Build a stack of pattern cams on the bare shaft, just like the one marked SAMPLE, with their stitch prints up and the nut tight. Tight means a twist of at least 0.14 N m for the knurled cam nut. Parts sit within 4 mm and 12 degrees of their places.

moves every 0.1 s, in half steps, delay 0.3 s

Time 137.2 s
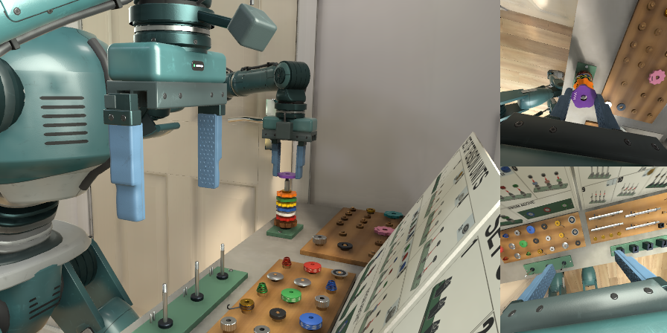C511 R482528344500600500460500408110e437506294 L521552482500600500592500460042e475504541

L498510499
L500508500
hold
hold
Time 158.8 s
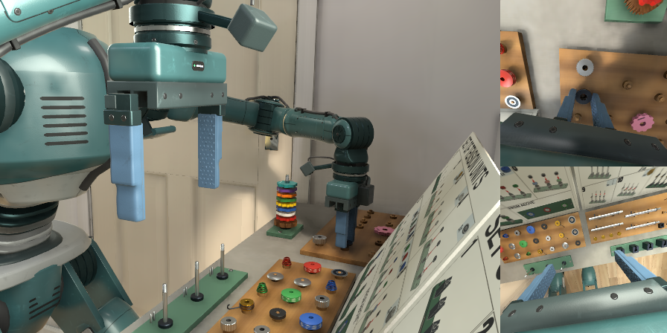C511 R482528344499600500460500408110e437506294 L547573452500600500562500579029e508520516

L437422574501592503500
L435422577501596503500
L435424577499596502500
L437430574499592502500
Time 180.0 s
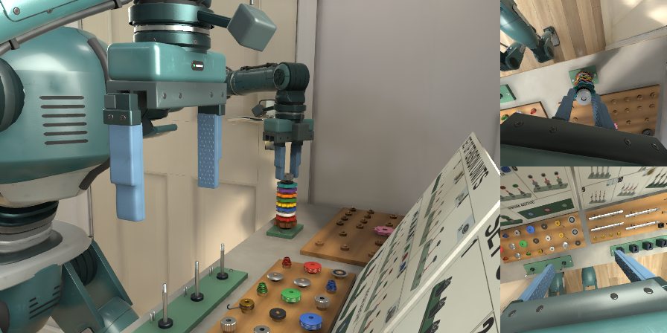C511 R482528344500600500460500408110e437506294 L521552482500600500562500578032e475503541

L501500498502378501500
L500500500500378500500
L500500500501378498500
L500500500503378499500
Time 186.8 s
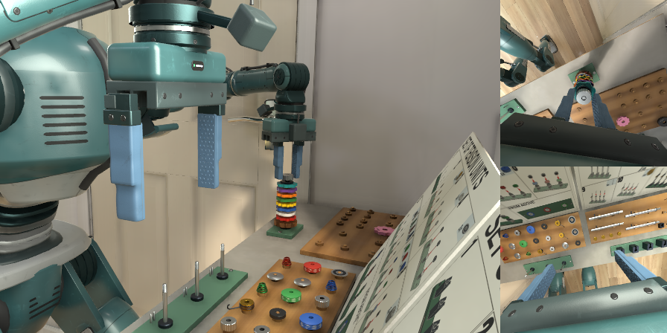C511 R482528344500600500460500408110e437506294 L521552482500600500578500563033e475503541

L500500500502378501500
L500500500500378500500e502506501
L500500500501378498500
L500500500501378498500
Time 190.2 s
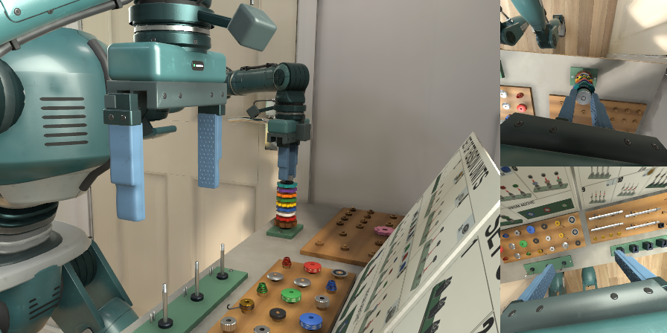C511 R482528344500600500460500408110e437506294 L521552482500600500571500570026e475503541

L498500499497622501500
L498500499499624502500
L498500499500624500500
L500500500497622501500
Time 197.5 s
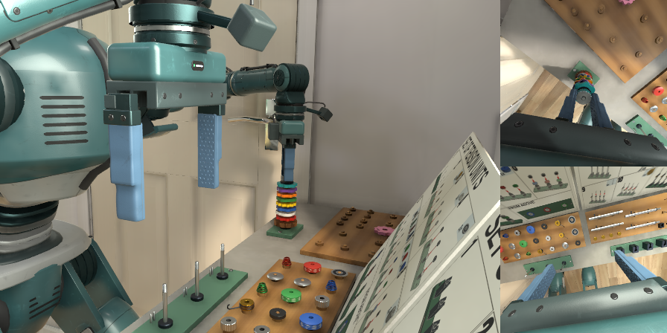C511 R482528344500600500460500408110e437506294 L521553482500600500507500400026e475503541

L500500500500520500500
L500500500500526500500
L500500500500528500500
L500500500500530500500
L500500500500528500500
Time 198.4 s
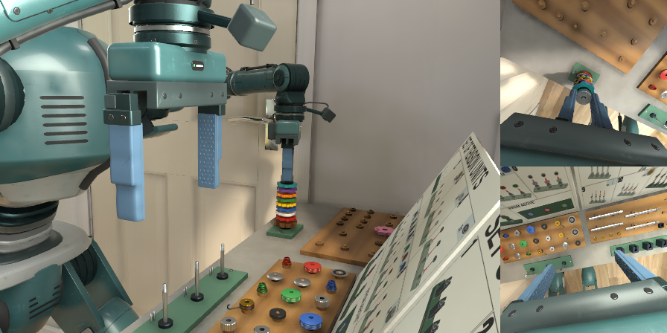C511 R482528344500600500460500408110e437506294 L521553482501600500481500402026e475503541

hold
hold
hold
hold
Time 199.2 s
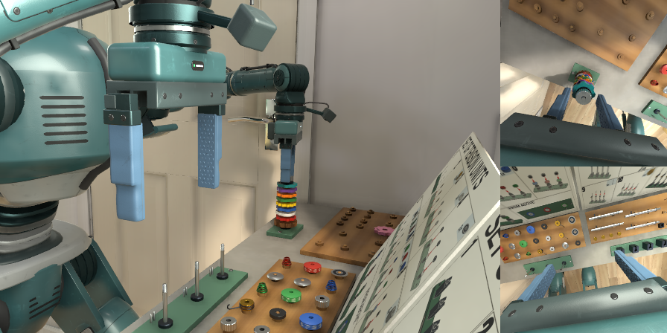C511 R482528344500600500460500408110e437506294 L521553482501600500477500403048e475503541

L487434506
L472414511
L447418524
L430436532e442496518
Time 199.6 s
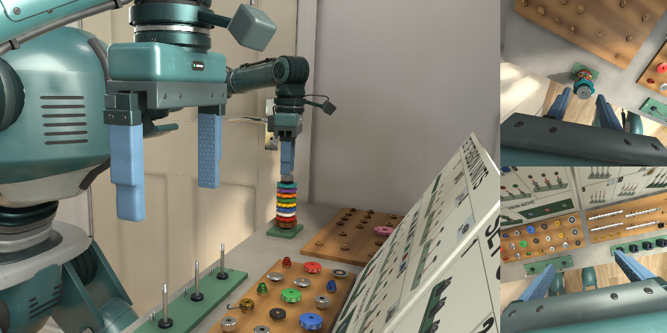C511 R482528344499600500460500408110e437506294 L519542483501600500477500403048e474502541

L437456529
L457472520
L478488509
hold
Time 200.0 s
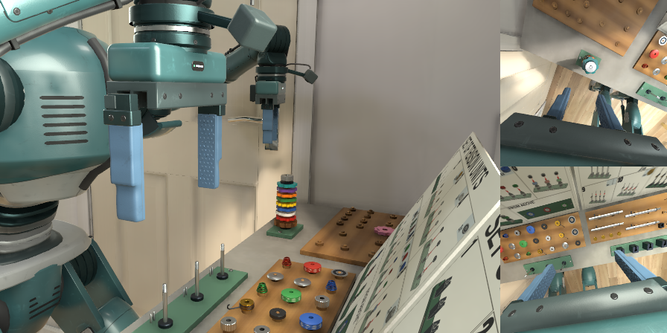C511 R482528344500600500460500408110e437506294 L508530488501600500478500403048e465502544

hold
hold
hold
hold
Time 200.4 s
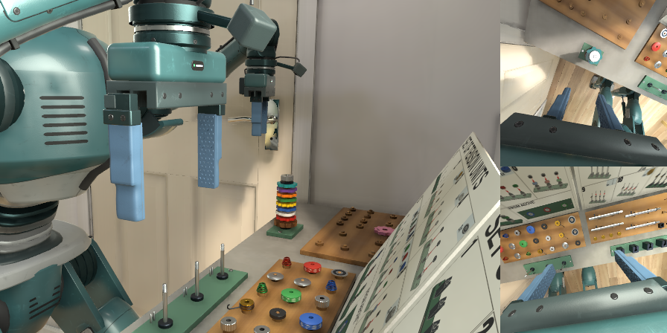C511 R482528344500600500460500408110e437506294 L505529489501600500477500403048e462501545

hold
hold
hold
hold
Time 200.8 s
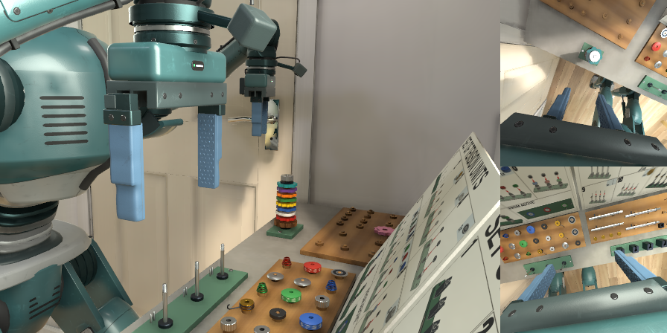C511 R482528344500600500460500408110e437506294 L505529489501600500477500403048e462501545

hold
hold
hold
hold
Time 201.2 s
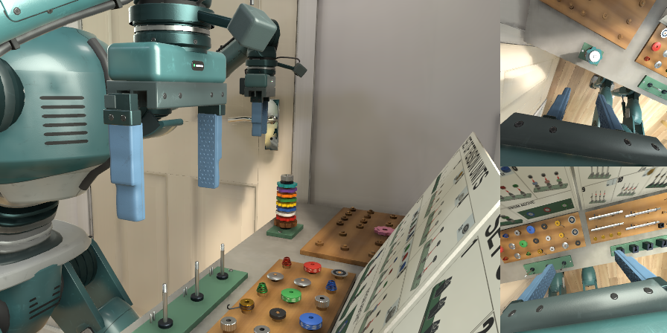C511 R482528344500600500460500408110e437506294 L505529489501600500477500403048e462501545

done
